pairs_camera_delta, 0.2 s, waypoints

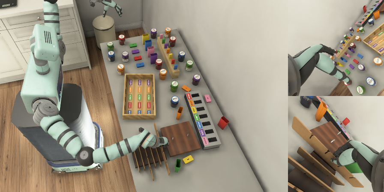R 96 274 1310, 0 57 82, 96 -22 15, 0, tips 13 34 104, 17 45 105, 4 45 105. L -190 -484 1434, 0 57 82, -100 7 -5, 81, tips 13 10 103, 18 -89 104, 3 -90 105. Base. Camera 2158, 0 -57 -82

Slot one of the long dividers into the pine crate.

R: position x=+0 y=-24 z=-33 rotation rx=+0.0 ry=-0.1 rz=+0.2 thumb thumb_x=+2 thumb_y=+15 thumb_z=-7 index index_x=+0 index_y=-9 index_z=-4 middle middle_x=+0 middle_y=-5 middle_z=-2 | L: position x=+0 y=+0 z=+0 | base forward=+0 left=+0 turn_left=+0.0
